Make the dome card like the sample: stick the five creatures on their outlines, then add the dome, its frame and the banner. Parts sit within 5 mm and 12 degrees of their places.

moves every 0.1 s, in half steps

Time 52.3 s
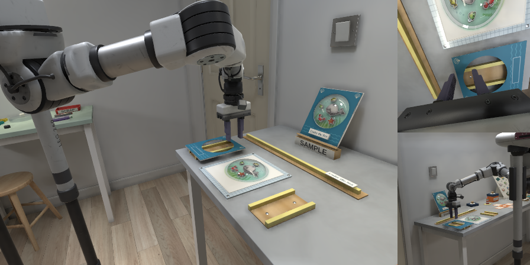C520 R527579443500600499408500461031e503496360

R497514547
R499510521
hold
hold
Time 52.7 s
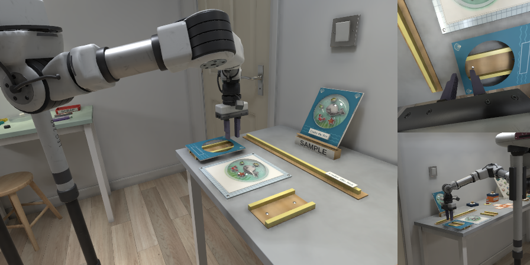C520 R526581449501600499408500461029e504498366

hold
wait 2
R503512500
R504524502
R501528502
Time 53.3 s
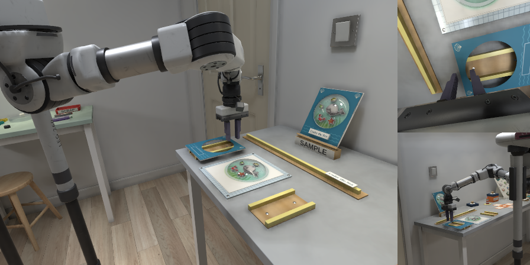C520 R527583449501600499408500461029e504499366

R501520502
R500510500
hold
hold
R497500500500500500483
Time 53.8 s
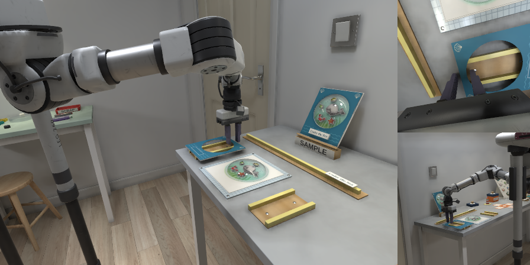C520 R527585450501600499408500461029e505500367

hold
R500500500
hold
hold
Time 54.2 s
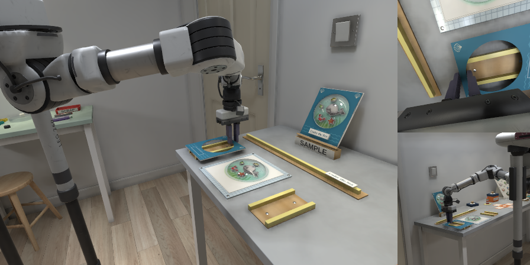C520 R527585450501600499408500461015e505500367

hold
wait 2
R500492500
R500484500
R500472500
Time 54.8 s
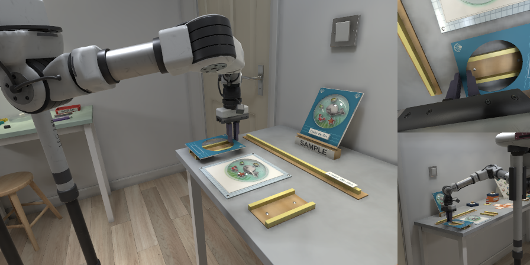C520 R527583450501600499408500461015e505500367

R502466496
R512460477500500497500
R522462451502500496500
R534472421503500495500
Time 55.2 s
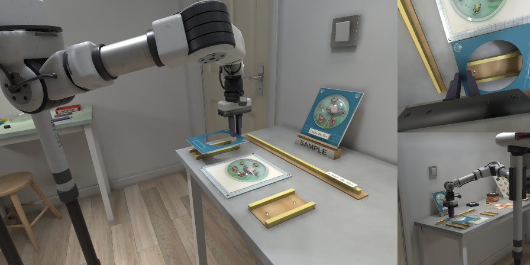C520 R530576443503600500408503461015e503495361

R542486403503500495500
R546496395503500495500
R548498394502500493500
R548502394502500493500
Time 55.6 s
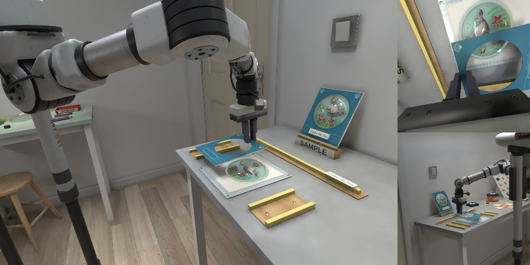C520 R539575421507600502408508461015e499492343

R544506399503500495500
R534512421502500496500
R522514448502500496500
R509510477
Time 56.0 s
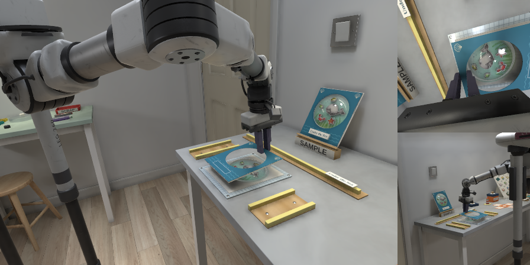C520 R545577407510599504409511461015e494493331

R504504492
hold
hold
R501512502
R501524502
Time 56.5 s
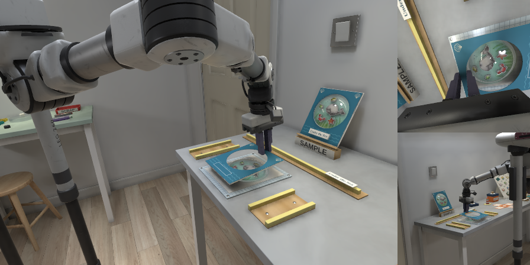C520 R545578406511599504409511461015e494493331

R500526500
R500520500
R498514501
R498510501502500499505
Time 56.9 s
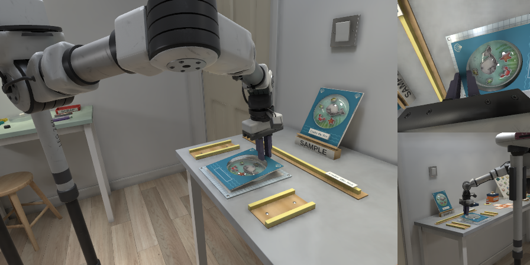C520 R545582406510599504409511461015e495495331

R500504500
hold
hold
hold
hold
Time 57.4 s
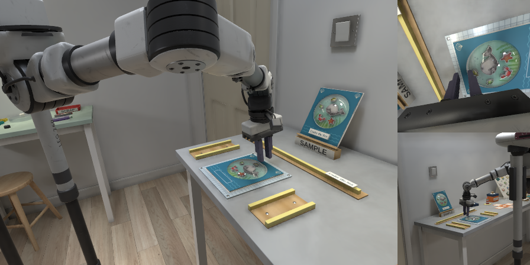C520 R545583406511599504409512461020e495496331

R515504506493500511500
R527508511488500520500
R523516512491500518500
R509522505
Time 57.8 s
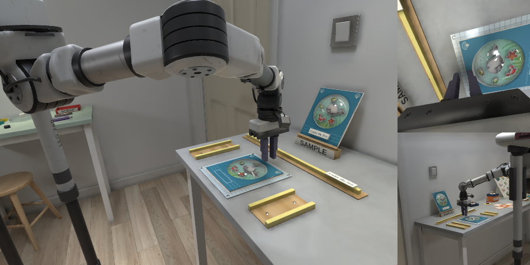C520 R549584408501600499408501461020e499499338

R502520499
R500516500
R498512501
hold
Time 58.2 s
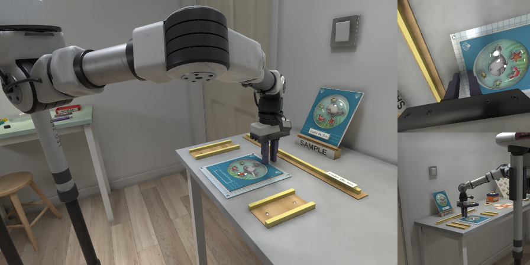C520 R549587408501600499408501461020e499500339

hold
R498492501
R500474500
R501460502
R503460497500500500511
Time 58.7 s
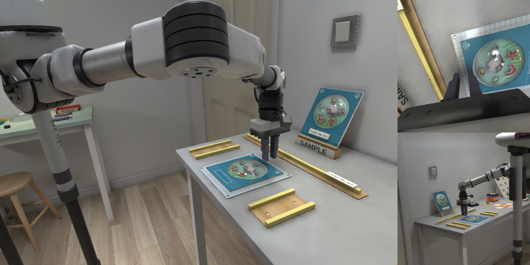C520 R549582408501600499408501461020e498498338

R517470483
R538478464500500500500
R556486449
R567492440
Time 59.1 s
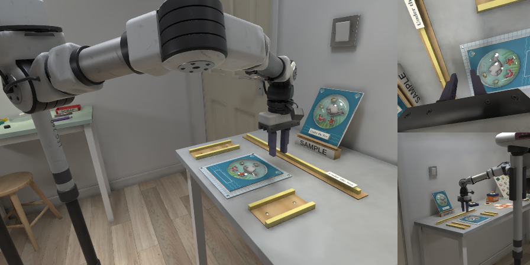C520 R555577402501600499408501461031e497497337

R571498435500498500500
R572502433
R572502433
R571502435
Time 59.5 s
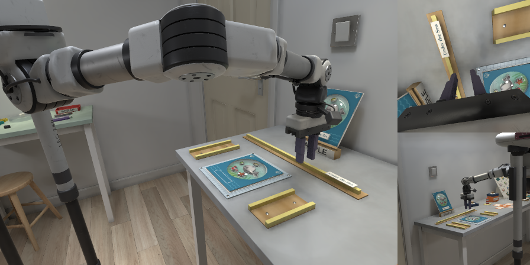C520 R570577388501600499408500460031e498500337

R571506435
R567510437
R552514453
R533518471499498498500
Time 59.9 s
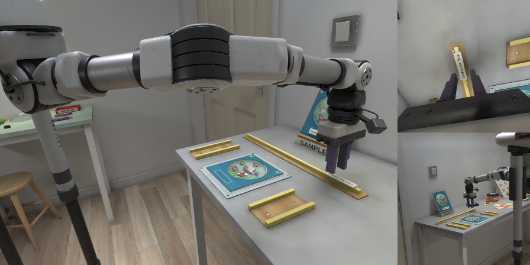C520 R583579376500600500408500460031e500506341

R515514487
hold
hold
hold
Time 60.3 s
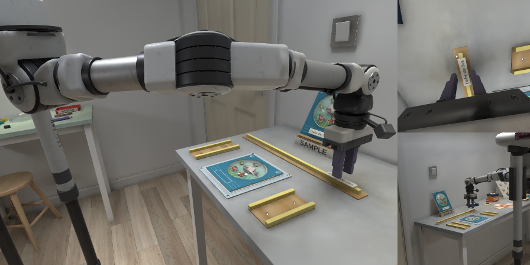C520 R584580374501600499409500459031e501507343

R498510501500502500500
R498520501500504500500
R498524501
R500518500
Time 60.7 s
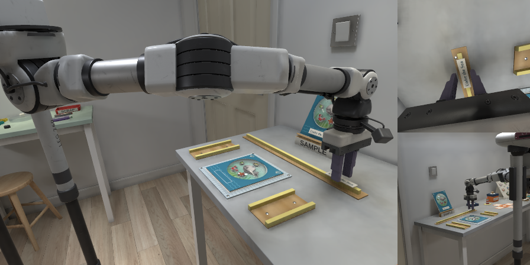C520 R584583374501600499408500461031e501509343

R500510500
hold
hold
R499500498500500500484
hold
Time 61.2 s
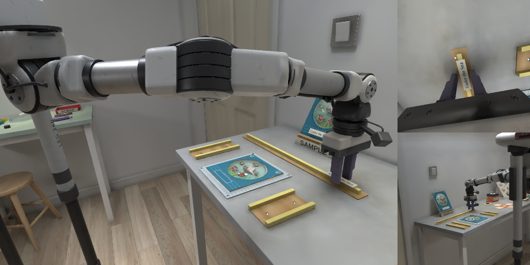C520 R584585374501600499408501461031e501510343

R500500500
hold
hold
hold
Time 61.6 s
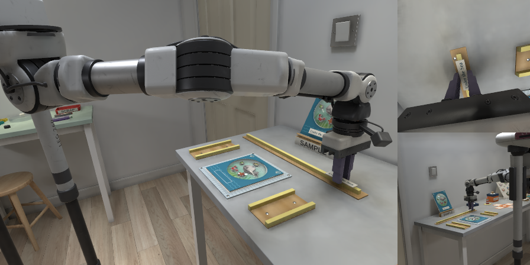C520 R584585374501600499408501461017e501510343

hold
hold
R500486500
R496474501
R474466506
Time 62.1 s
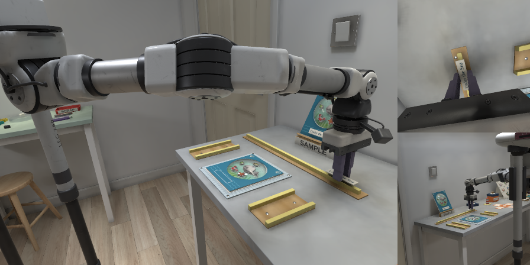C520 R584582374501600499408501461017e501508342

R448470512
R421478518
R404488522
R395496524e462470435
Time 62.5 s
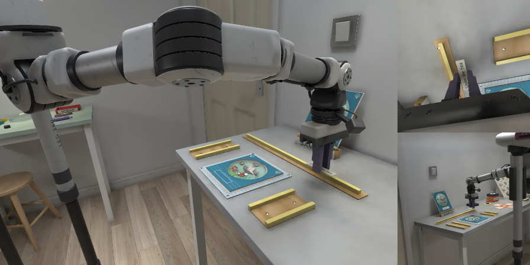C520 R570578378502600499408501461017e495500331

R394498525
R394500525
R394500525
R392498523501500502500
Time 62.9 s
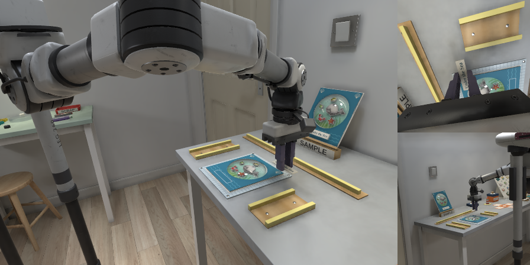C520 R548578383502600498408501461017e488494321

R394498525
R395498524
R395502524
R395508524
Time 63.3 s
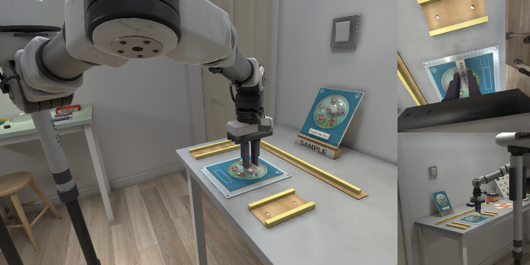C520 R527578388502600499408501461017e483489316

R401514524
R426522517
R456526510
R483520504
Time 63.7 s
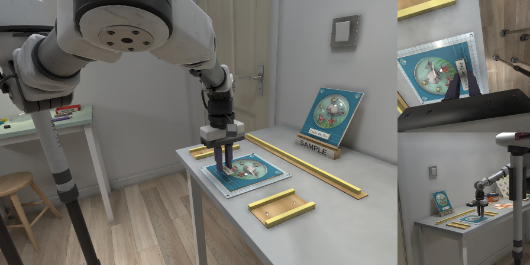C520 R512582392502600499408501461017e482488315

hold
hold
hold
R499510498
R497518497
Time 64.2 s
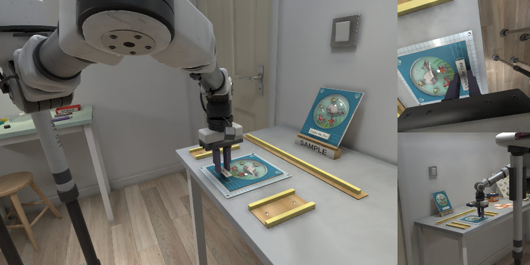C520 R511584392501600499408501461017e482488315

R499520498
R502512499502500499505
R500506500
R499502498
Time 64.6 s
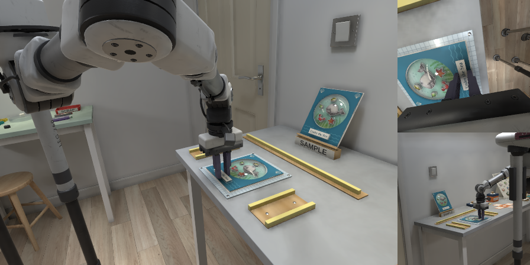C520 R511587391502600500408501461020e483490315

hold
hold
R500490500
R499480498
